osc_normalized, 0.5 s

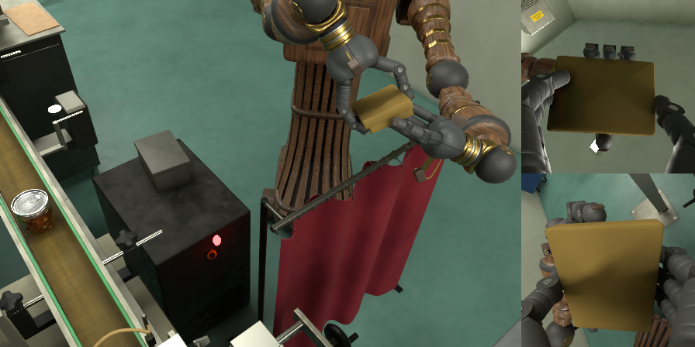R 748 63 636, 24 61 -75, 32 -78 -54, 82, tips 0 -52 145, 23 47 146, 0 47 147, -23 47 146. L 752 84 626, -4 -92 38, 92 12 38, 104, tips 0 58 146, 23 -48 147, 0 -64 146, -23 -87 141. Camera 1470 -81 1171, -70 -7 -71, -12 99 2

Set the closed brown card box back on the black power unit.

[0.000, 0.000, 0.000, 0.000, 0.000, 0.000, -0.05, 0.000, 0.008, 0.001, 0.000, -0.024, 0.000, 0.000, -0.018, 0.000, 0.000, -0.024, 0.000, 0.000, 0.000, 0.000, 0.000, 0.000, 0.000, -0.76, 0.000, 0.118, -0.006, 0.000, -0.028, 0.000, 0.000, -0.169, -0.020, 0.000, 0.015, 0.008]
